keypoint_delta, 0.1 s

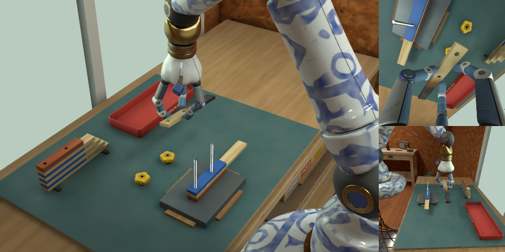R -25 633 941, -4 100 2, -83 -4 56, 39, tips 0 -18 146, 27 17 146, -27 16 147. Base. Camera 1638, -1 58 81, 100 1 0

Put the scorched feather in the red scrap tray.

R479511541481499516505497498t500506498i498497499m501497499 B500500500
